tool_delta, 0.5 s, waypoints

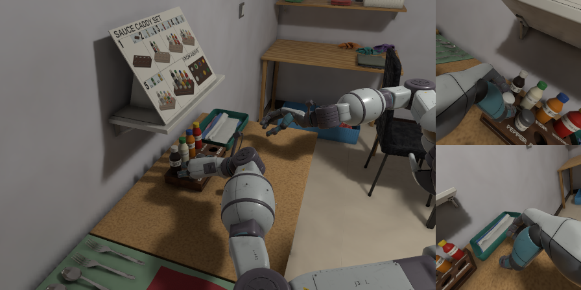R 212 673 1202, -84 53 -13, -16 -1 99, 58, tips 21 19 153, 30 97 155, 6 97 154. L -90 687 940, -34 57 74, 92 4 40, 27, tips 22 -32 153, 30 -77 154, 6 -82 154. Base. Camera 768, 0 53 85, 100 0 0

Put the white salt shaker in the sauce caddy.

R500500500500500500501t500499500i500500500m500500500 L491500506500500500485t500490498i500506498m500505498 B500500500
